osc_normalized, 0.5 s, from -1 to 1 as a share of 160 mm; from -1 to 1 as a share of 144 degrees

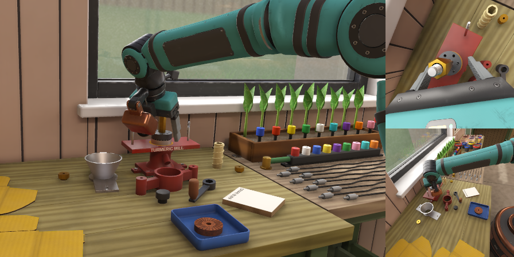R 847 253 102, 32 -30 -90, -68 -74 0, 85. Camera -184 552 372, 91 -34 -23, -34 -94 7

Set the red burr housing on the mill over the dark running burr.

[0.000, -0.002, 0.273, 0.000, 0.000, 0.000, -0.54]
